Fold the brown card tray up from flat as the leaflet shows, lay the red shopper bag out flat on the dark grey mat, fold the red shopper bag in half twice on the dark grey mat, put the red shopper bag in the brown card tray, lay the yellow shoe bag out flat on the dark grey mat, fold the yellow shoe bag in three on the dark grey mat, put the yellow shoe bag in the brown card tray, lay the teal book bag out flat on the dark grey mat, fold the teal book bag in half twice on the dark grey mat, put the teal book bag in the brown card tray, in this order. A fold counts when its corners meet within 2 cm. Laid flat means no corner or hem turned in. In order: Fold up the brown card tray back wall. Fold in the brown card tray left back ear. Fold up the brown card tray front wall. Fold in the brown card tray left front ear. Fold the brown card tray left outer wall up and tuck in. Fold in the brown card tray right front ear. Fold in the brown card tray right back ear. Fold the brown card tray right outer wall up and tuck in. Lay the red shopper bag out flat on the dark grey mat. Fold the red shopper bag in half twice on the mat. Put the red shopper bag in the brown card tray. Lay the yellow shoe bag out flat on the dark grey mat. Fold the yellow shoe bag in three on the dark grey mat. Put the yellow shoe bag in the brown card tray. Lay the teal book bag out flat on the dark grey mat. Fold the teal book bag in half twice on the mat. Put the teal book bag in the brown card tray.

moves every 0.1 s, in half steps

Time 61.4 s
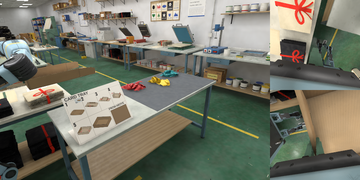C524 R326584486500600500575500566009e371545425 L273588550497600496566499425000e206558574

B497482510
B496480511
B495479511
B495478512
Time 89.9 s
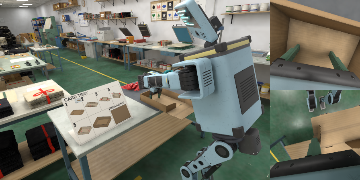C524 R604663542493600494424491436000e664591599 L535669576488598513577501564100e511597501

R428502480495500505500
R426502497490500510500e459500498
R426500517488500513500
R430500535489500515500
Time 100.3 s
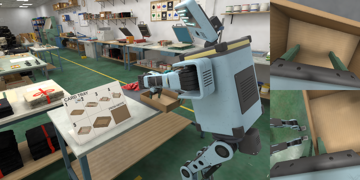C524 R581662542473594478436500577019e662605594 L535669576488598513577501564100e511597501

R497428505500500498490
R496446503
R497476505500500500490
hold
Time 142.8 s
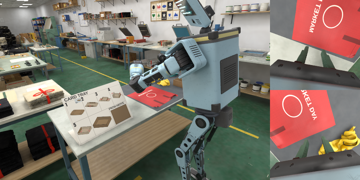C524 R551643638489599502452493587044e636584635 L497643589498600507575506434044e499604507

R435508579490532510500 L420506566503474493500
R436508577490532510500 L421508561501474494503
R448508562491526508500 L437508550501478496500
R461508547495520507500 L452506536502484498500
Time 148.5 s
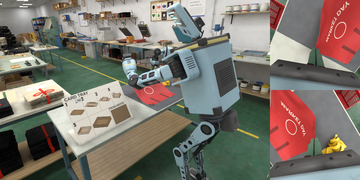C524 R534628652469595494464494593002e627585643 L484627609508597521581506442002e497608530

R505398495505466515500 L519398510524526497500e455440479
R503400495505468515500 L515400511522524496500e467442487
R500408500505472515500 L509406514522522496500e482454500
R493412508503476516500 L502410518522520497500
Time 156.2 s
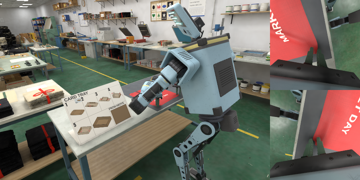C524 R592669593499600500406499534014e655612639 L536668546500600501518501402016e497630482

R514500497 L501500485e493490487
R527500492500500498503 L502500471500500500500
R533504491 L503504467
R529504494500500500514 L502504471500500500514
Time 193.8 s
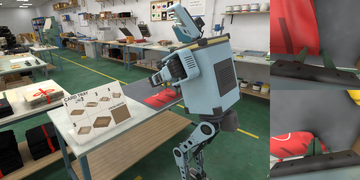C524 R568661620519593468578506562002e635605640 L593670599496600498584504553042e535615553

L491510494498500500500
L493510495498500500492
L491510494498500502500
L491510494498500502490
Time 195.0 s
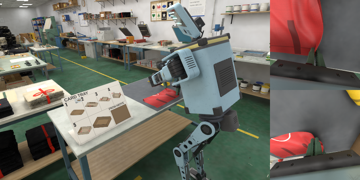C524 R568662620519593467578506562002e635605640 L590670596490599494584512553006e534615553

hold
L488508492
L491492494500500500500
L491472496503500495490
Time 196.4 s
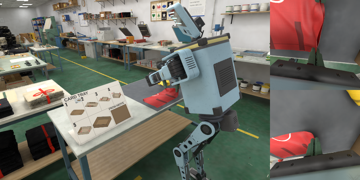C524 R568662620519593467578506562002e635605640 L588661595496600497585505553002e528612552

R502502500e497478484 L500502500e508474490
R500502500500500500500e496470478 Le511466485
R502508498e495472475 Le514470481
Re494470473 Le514466481
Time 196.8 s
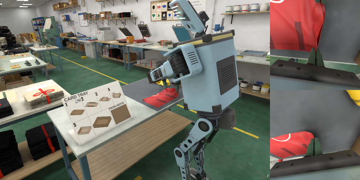C524 R568662620519593468578505562002e634599636 L588661595496600497585505553002e530606549

R500500500e494470473 L500500500e515466483
R502500500e495478477 Le513474485
R500498500e497484484 L500498500
R500500500e498492492 L500500500
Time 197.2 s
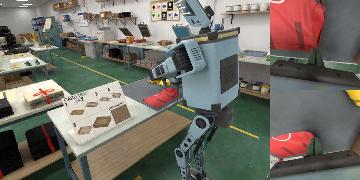C524 R568661620519593467578506562002e633594631 L588661596496600497585505553002e533600546

hold
hold
R500498500
hold
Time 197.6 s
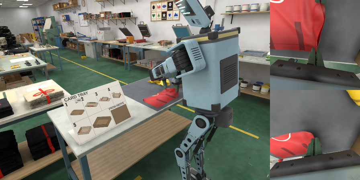C524 R568662620519593467578506562002e633594630 L588661595496600497585505553002e533600546

R498494498 L498494498
R485466489502500502500 L487466486504498499500
R470430476505500505500 L474434475506496499500
R460418465506500509500 L462422465509496496500
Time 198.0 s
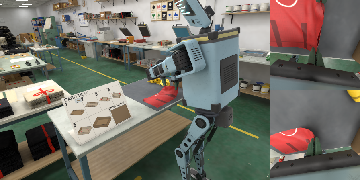C524 R564652616517594470578506562002e632591631 L585651592497600501584502555002e528597544

R457424462508502511500 L459424460511494494500
R453436459510502510500 L454432456515492493500
R448440456511502514500 L449438453518492490500
R442458449511502516500 L444454448520490490500e419490427
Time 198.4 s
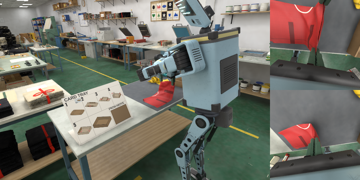C524 R553638607507597477578509562002e627585631 L574637582503599514580489559002e511594534

R436474446514500520500 L441470443522488489500e420496412
R433492442516500519500 L438488439524488489500e426506391
R435506444516502519500 L438504439524490487500
R436524448517502521500 L443522442524490487500
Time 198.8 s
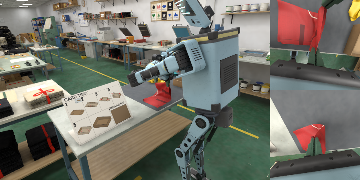C524 R539637594493599489577512562002e617584627 L560636569510594533573471562002e495595510

R441544451516502519500 L445542444524488489500
R446554454514502520500 L451554449522490489500
R448562458514502518500 L453560451520492490500
R451568463513502516500 L456566454519492492500e499494376
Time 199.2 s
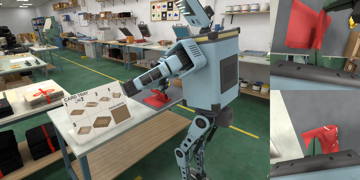C524 R527650584481598499576516563002e609590618 L549648558513587548566456561002e489598478

R454572467511502514500 L460572457515492493500
R462566473508502511500 L468566464511494494500
R469556480508500507500 L473558469507498496500
R474548485505500505500 L478550474504500497500
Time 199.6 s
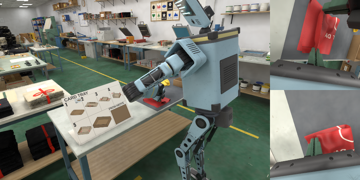C524 R520662578475597504575517563002e603596608 L542660552514582555562449559002e491596460

R480538490 L483540479
R489524498 L493524487
R497510505 L501510494
L504504497500500500500
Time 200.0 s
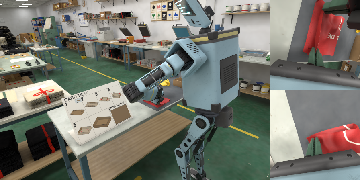C524 R517667575474596505575517564002e601599604 L539665549515582556562448559002e492596457

hold
hold
hold
L516504501
L526508505
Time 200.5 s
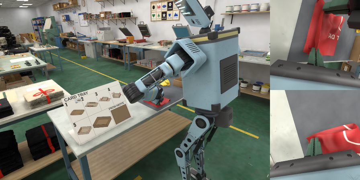C524 R517667575474596505575518564002e601599604 L540665550514581556562448559002e492597457

L521514504
L512516498
L507512496
hold
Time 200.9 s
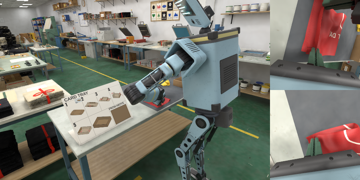C524 R517667575474596505575518564002e601599604 L542668550514581556562448559002e493599458

hold
L505502497498500498500
hold
L505504497
L505506497
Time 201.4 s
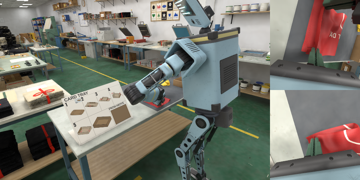C524 R517667575474596504575517564002e601599604 L542668550514581556562448559002e493599458

L505506497
L505506497
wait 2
L499506496
L491504494
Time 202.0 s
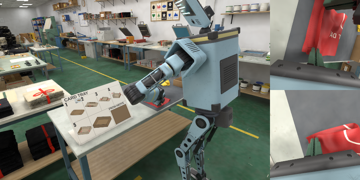C524 R517667575474596505575517564002e601599604 L541668550515581556562448559002e493599458

L486504493
L487504495
L493496497
L498490498
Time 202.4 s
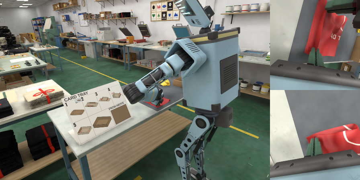C524 R517667575474596505575517564002e601599604 L539667549515582556562448559002e492597457

hold
L502500500
R499502506
hold
R500500500500500500500 L500500500500500500500
hold
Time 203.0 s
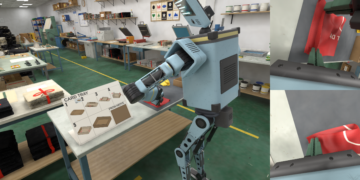C524 R517667575473596505575518564002e601599604 L539666549515581556562448559002e492596456

hold
hold
R500500500 L500500500500500500500
hold
hold
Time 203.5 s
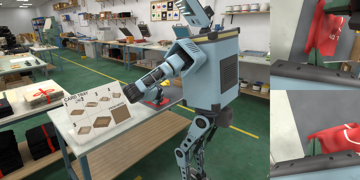C524 R517667574473596505575518564002e601599603 L539666549514581556562448559002e492596456

hold
R501502504500500500507 L500502500500500500510
R501502506 L502502500500500500507
R500502508500500500510 L502502502498500500506
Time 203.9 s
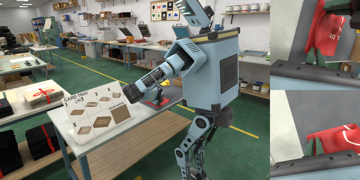C524 R517667575473596505575518564014e601599604 L539666549514581556562448559009e492596456

R499500506 L502502502
R501498504500500500503 L500500500500500500508
R495498495 L492498493
R485498487502502500510 L482492483500500500510
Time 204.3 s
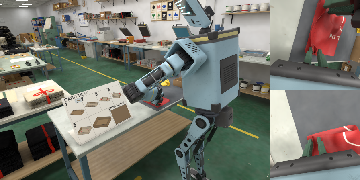C524 R516667575473596505575517563025e601598604 L538666548514582556562448559025e492596456

R485480485 L479476480
R490456490500500500516 L482454481500500500516
R495430497 L487432488
R503412504 L495418495
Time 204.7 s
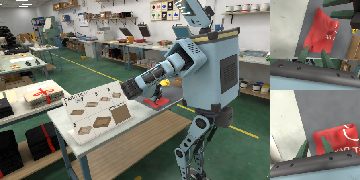C524 R514655574473596505575517563044e598594603 L535654544514582556562449560044e490588450

R505428505 L498434498
R503468504 L498470498
hold
hold
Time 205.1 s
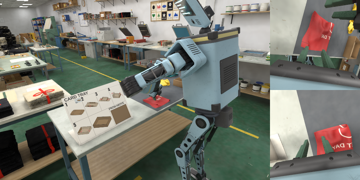C524 R515648574474596505576517563044e598590607 L534648544515582556562449560044e489584449

R500500500
hold
L500506500500500500486
L496522503
L493536504500500500475
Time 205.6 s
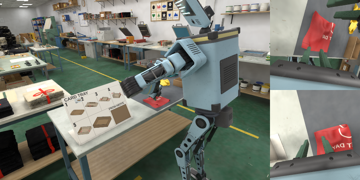C524 R515648574474596505575517563044e598590606 L534651545514582556562449560023e490585449

L493542504
L493544504500500500484
L491544504e500512510
L490542502
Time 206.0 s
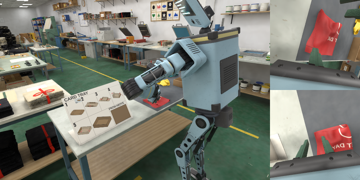C524 R515648574474596505576517563044e598590606 L532660546514582556562449559000e490588451

L494534501
L498526500
L500520500
L500518500
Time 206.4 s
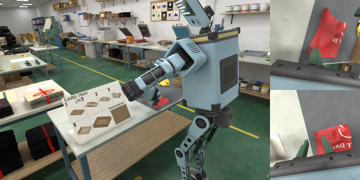C524 R515648574474596505576517563044e598590606 L531666546514582556562449559000e491591452

L500518500
L500518500
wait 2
L500504500
hold
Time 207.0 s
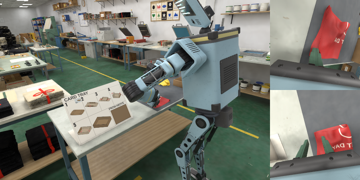C524 R515648574474596505575517563044e598590606 L531668546514582556562448559000e491592452

hold
L505502503
L509502506
L514502507
L516500507
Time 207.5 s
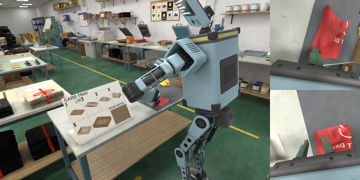C524 R515648574474596505576517563044e598590606 L532668547514582556562449560000e492593453

L516500509
L514498507
L507482503
L500464498
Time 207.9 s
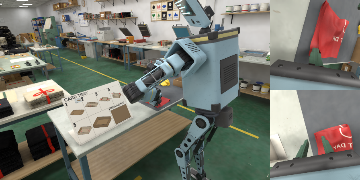C524 R515648574474596505575517563044e598590606 L535667548514582556562449560000e492595454

L495454497
L495458497
L498474498
hold
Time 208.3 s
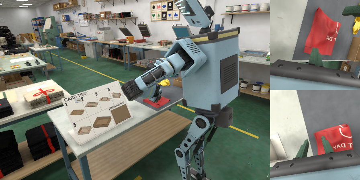C524 R515648574474596505575517563044e598590606 L534658547514582556562449560000e490590452

hold
hold
R522486526488498490500 L493496506485508507510
R546470554476496481500 L486490509472516514519e477492558
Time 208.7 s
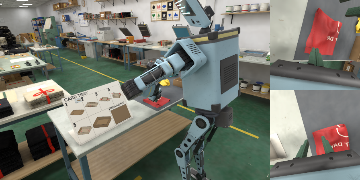C524 R518646578478598499576517563044e600590608 L533658547513586549566455560008e490590455

R553464569473496477500 L484486511467520517500e477490568
R555468566475496479500 L486490511469518517512e484496569
R560472571484496483500 L486492509472512514500
R567484576491498486500 L488498509475506509508
